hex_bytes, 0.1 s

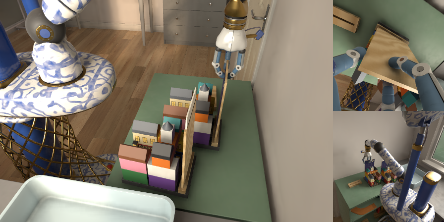R 183 393 645, -1 100 -2, -23 -2 -97, 27, tips 0 -47 146, 8 4 147, -8 4 146. Base. Camera 649, -1 65 76, 100 1 0

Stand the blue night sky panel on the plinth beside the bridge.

8017FC834800800800D51800800800800800800800800800800800800
